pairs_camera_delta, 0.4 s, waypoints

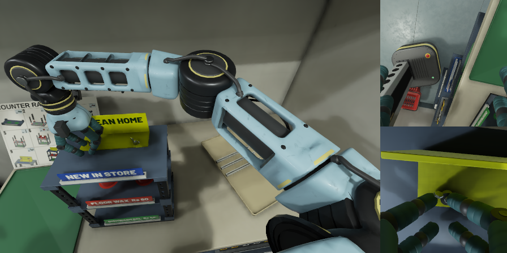R -277 53 474, 0 72 70, 98 -13 14, 9, tips 18 -14 131, 19 11 129, -19 13 130, -19 -13 130. L -487 365 276, 8 69 72, -38 -65 66, 112, tips 19 66 131, 19 -66 131, -19 -66 131, -19 66 131. Base. Head -32 44. Camera 1576, 0 -72 -70

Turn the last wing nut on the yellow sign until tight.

R: position x=+8 y=-11 z=-9 rotation rx=+0.0 ry=-14.8 rz=-14.3 grip=+4 thumb thumb_x=+0 thumb_y=-1 thumb_z=+0 index index_x=+0 index_y=+2 index_z=+0 middle middle_x=+0 middle_y=+2 middle_z=+0 ring ring_x=+0 ring_y=-1 ring_z=+0 | L: position x=+0 y=+0 z=+0 rotation rx=-0.3 ry=-0.5 rz=-0.1 thumb thumb_x=+0 thumb_y=+0 thumb_z=+0 index index_x=+0 index_y=+0 index_z=+0 middle middle_x=+0 middle_y=-1 middle_z=+0 ring ring_x=+0 ring_y=+0 ring_z=+0 | base forward=+0 left=+0 turn_left=+0.0
